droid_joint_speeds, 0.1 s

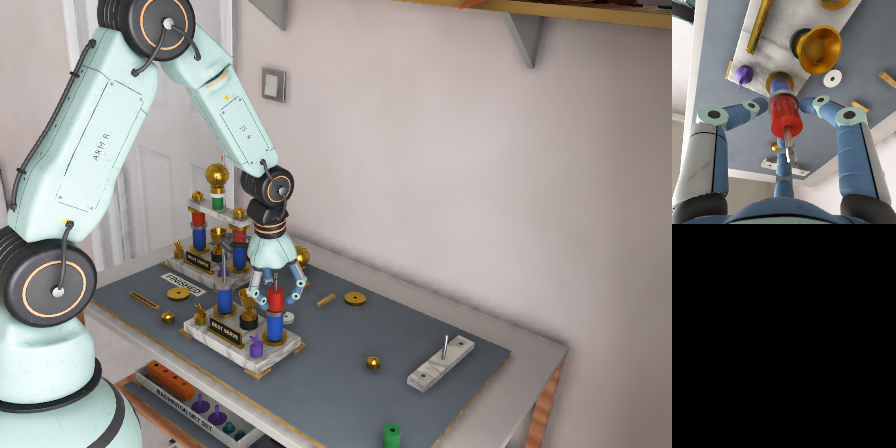R joints 8 17 125 5 25 -12, 395 -57 141, 11 0 -99, 99 -2 11, 42, tips 0 -29 146, 25 14 147, -25 15 146. Torso joints 278. Base. Camera -351 -727 754, 74 53 -41, 60 -80 6

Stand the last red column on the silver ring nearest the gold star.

[0.00, -0.17, -0.01, -0.03, 0.18, 0.03, 0.69, 0.000, 0.000, 0.000, 0.000, 0.000, 0.000, 0.000, 0.000, 0.000, 0.000, 0.000, 0.000, 0.00]
